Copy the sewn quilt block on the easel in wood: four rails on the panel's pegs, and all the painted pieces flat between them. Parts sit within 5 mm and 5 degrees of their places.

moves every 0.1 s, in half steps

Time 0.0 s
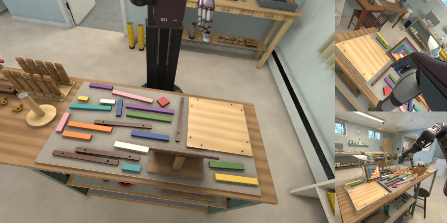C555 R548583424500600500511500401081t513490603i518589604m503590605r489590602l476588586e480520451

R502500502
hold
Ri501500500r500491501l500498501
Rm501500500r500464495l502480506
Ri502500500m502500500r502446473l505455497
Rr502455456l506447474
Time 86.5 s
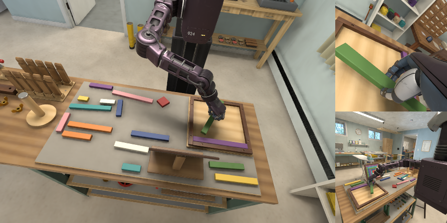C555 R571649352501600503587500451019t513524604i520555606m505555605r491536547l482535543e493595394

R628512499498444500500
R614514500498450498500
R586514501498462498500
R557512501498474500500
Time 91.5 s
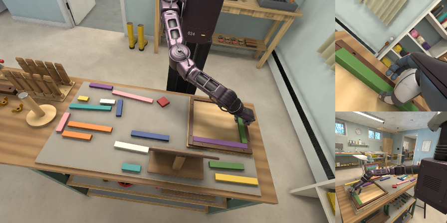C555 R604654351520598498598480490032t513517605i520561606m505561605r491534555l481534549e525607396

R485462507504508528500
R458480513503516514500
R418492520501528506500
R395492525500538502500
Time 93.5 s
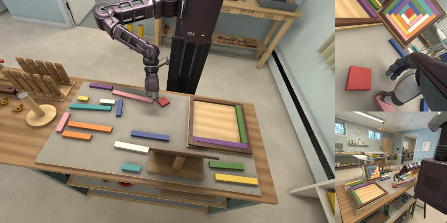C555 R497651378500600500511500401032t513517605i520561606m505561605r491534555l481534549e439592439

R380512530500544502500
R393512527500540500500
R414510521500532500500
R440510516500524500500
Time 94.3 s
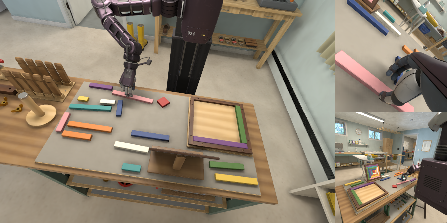C555 R471654385500600500478500402032t513517605i520561606m505561605r491534555l481534549e434591457

hold
R502500500
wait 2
R502500498
R504500497
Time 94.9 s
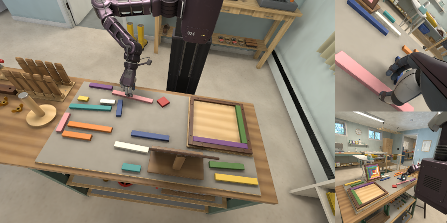C555 R471654384500600500478500402032t513517605i520561606m506561605r491534555l481534549e434591457

hold
hold
hold
R502514502
R502528502
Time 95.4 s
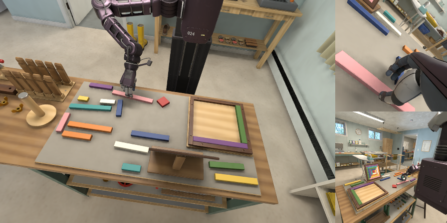C555 R471656384500600500478500402032t513517605i520561606m505561605r491534555l481534549e434591456

R502534502
R502530500
R502522500
R500514500
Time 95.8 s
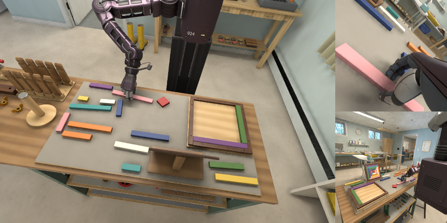C555 R471662384500600500478500402032t513517605i520561606m505561605r491534555l481534549e434593455

hold
R502502502
hold
Rt500505500i500494500m500495500l501499501
R502498500
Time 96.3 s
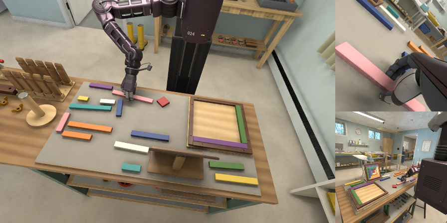C555 R471662384500600500478500402027t513519605i520559606m506559605r491534555l482533549e434593455

Rt500505500i500494500m500495500
Rt500505500i500494500m500495500
Rt500499500i500494500m500495500
Rt500501500i499498500m500499500
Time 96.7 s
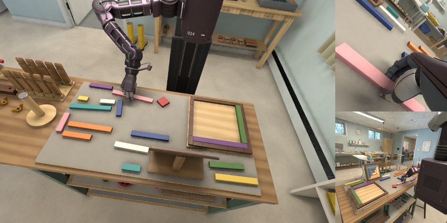C555 R471662384500600500478500402021t512520605i521554606m506554606r491534555l482533550e434593455

Rt501508498i499496499m500498499
Rt502517496i499495498m499496498r500500497l500500498
Rt502521494i499491497m499493497
Rt502519494l501500498
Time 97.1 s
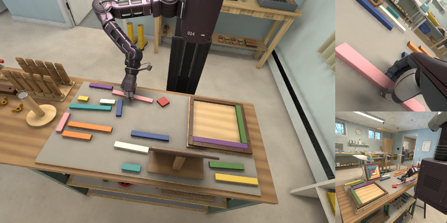C555 R471662384500600500478500402019t513523605i520554606m505555605r492534553l482533548e434593455

R502492502t501519494i498489496m500491496r500500498l501500498
R502478502r500500498
R504460499r500500498l500500498
R510446498
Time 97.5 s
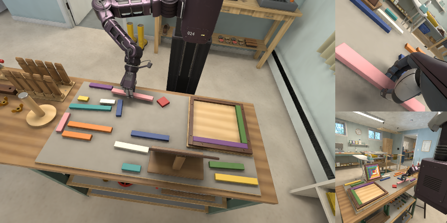C555 R471657384500600500478500402019t512523605i520554605m506554605r492534551l482533546e434592456

R512450500t502519494r500500498l500500498
hold
R504492501
Rr500501498l500501498
hold
R506498499
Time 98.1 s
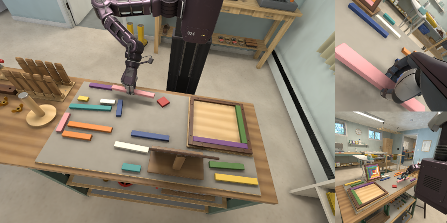C555 R472652384500600500478500402019t512523605i520554605m506554605r492534548l482534543e434591456

R530492496
R560488494e509498453
R594486489500498500500t503519494r500501499l500501500e519502423
R614486488e531510402
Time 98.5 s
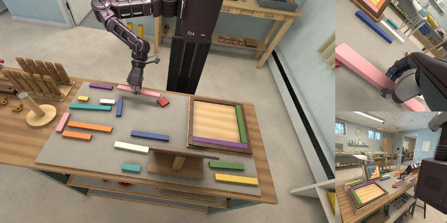C555 R482650383500600500478500402019t512523605i520554605m506554605r492535548l482534543e436591448

R616490489502496500500e544516395
R608494491e551502396
R606498489500496500500e564476389
R608498489e579448382
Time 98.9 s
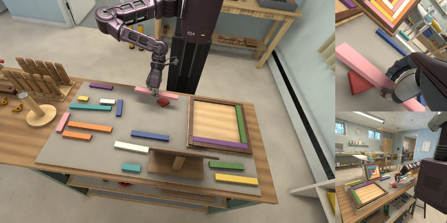C555 R504649381500600500480500402019t513523605i520554605m506554605r492535547l482535543e446591426

R614500488500498500500
R622500488500498500500e622428386
R628500489500496500500e639436399
R628498489500496500500e645438418
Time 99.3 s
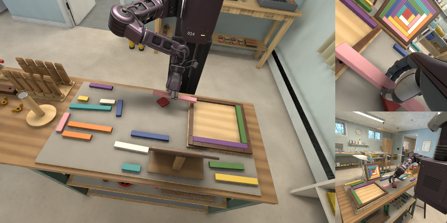C555 R527649378500600500482500402019t513523605i520554605m506554605r492535547l482535543e469579404

R629502491e649450438
R627502491500496500500e657448457
R626504489e652456474
R626506489500496500500e636484485
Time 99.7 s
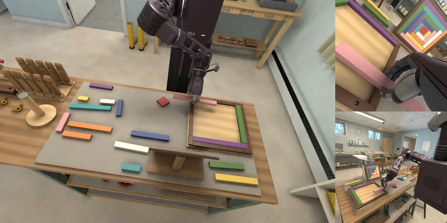C555 R552650376500600500484500401019t513523605i520554605m506554605r492535547l482535543e499569394

R620510490500496498500e602536488
R611514492500496498500e569572488
R584514493e547574493
R558512495e538548498
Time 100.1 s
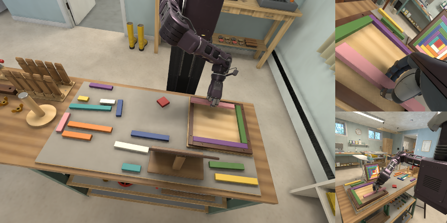C555 R573653374500600501486501401019t513523605i520554605m506554605r492535547l482535543e516578392

R532506498e520524500
Re508506500
hold
hold
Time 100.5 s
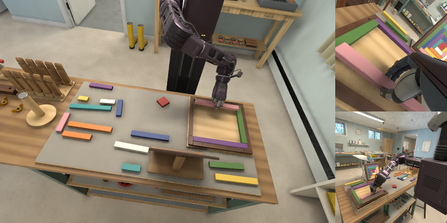C555 R577654373500600500486500401019t513523605i520554605m506554605r492535547l482535543e518581392

hold
R500500502
hold
R499500504
hold
Rt501519494i499490497m499492497r499501500
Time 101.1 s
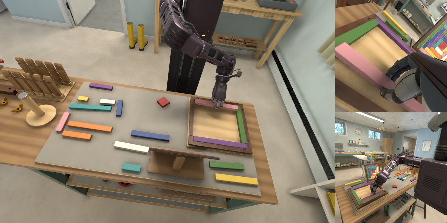C555 R577654373500600500486500401019t513523605i520554605m506554605r492535547l482535543e518581392

hold
hold
R500502502500496500500
R500506502500494500500e494510499
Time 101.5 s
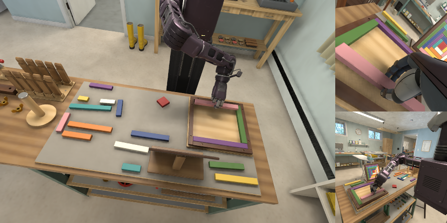C555 R577654373500600500487500401019t512523605i521554606m505554605r491536547l482535543e518581392

R500516502500494500500e491524498
R500522502
R500522502
R500520502t502514496i499492498m500493498
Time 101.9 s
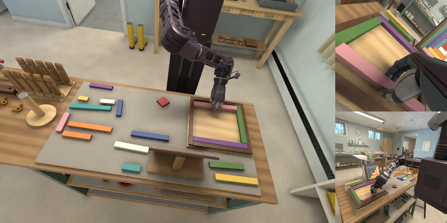C555 R577658374500600500489501401019t512523605i521554606m505554605r491536547l482535543e517586392

R500510502t500505499i500497499m500498499
Rt500499500i500501500m500501500
Rt500497500i500503500m500503500
Rt500495500i500505500m500505500
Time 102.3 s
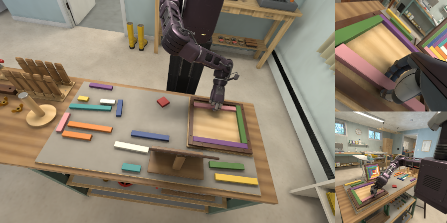C555 R577659374501600500489500401022t512521605i521555606m505556605r491536547l482535543e517587392

Rt501494500i500508500m500507500r500500501l501498502
Rt501497500i499505500m500504500r500498505l500499502
Rr500499504l500498505
R502498502502500500500r501497504l500499504
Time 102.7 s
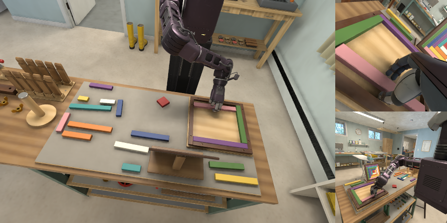C555 R577659374501600500489500401033t513517605i520562606m505562605r491534551l482534545e517587392

R502498500514500499500r501498503l501500502e484518499
R502496498530500498500r500499503l501500501e471536500
R500496500540500496500l501500501e467538500
R501494504538498496500
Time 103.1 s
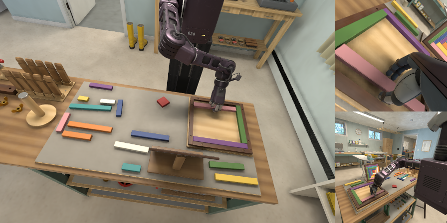C555 R577658374502599517489517402033t513517605i520562606m505562605r492533554l482533548e513591392

R503496514526498497500r500501501l500500501
R504498522l500500501
R503500526l500500501
R503500524
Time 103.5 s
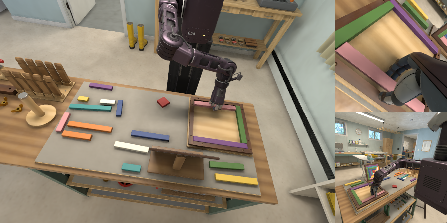C555 R577658377503596528491528405033t513517605i520562606m505562605r492534555l482533549e512593392

R504500518500500502500
R502500512
hold
hold
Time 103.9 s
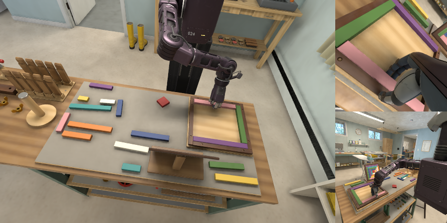C555 R577658380502596528490528405033t513517605i520562606m505562606r492534555l482533550e512593392

hold
R502498498
R500496492i500498499
R500490492494500499500e504486499
R499480496486500501500i500499500e508468498
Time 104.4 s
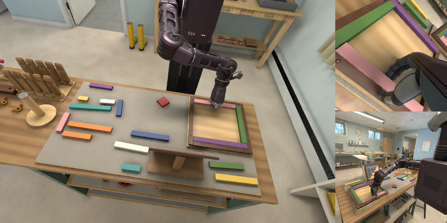C555 R577657378502596527490527404032t513517605i520561605m505562605r492534555l482533550e512592392

R503464504472500504500i500501500e516442497
R498456509464500503500t500501500e525420501
R472466502472500504500e494436501
R440478487e462442504
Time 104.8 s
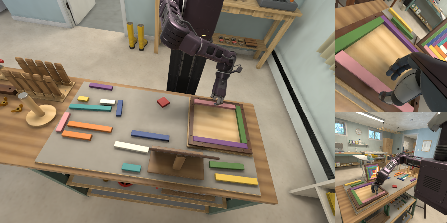C555 R576650378501600508490508401032t513517605i520561605m505562605r492534555l482533550e515579392

R405490472496502501500e436432509
R383494466e417434514
R373494466498500500500e394458519
R373496466498500500500
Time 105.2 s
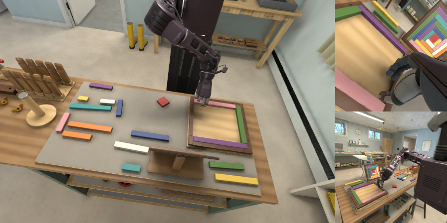C555 R555649372501600506490506401032t513517605i520562605m505562605r492534555l482533550e498569394

R371500465
R373502464496500503500
R373502466e383520548
R375502466496500501500e383528558
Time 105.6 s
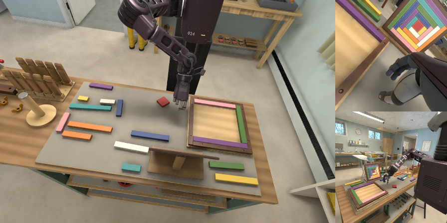C555 R529649365500600504490504401032t513517605i520562605m505562605r492534555l482533550e475569402

R373504466e392530564
R373502464496500501500e405534568
R375502464
R373502464496500501500e430528567
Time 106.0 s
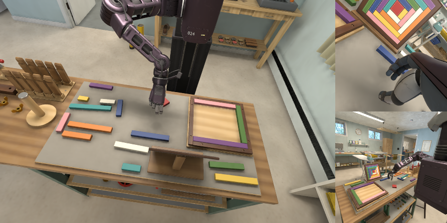C555 R503650357500600502490502401032t513517605i520562605m505562605r492534555l482533550e456575415

R375504466496500501500e445524560
R373504466
R375502464
R375502464e474518536
